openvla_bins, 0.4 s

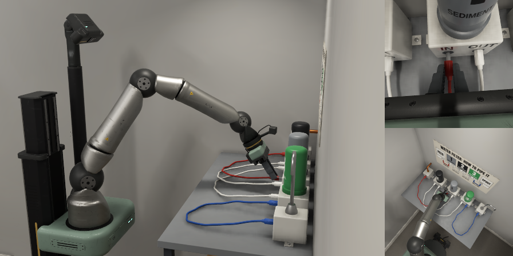R 288 168 1538, 53 84 7, -26 24 -94, 14. Base. Camera 593, 0 -97 -25

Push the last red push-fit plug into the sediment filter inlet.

142 129 124 128 128 128 0 128 128 128
